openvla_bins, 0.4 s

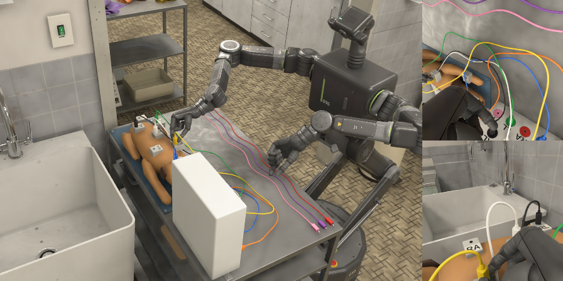R -131 -8 1694, -24 97 -8, -97 -24 3, 0, tips 19 36 124, 16 58 126, 6 45 63, -10 43 55, -22 42 50. L 206 104 1452, -56 77 -30, 45 -2 -89, 10, tips 15 -29 124, 15 -65 125, 6 -43 74, -10 -40 66, -21 -39 59. Base. Camera 1141, 4 -80 -60

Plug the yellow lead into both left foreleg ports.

128 126 128 128 128 128 12 128 117 131 126 141 131 128 128 128 128 128 128 128 128 128 146 143 131 133 91 117 26 128 128 128 128 128 128 128 128 128 128 128 128 128 128 128 128 128 128
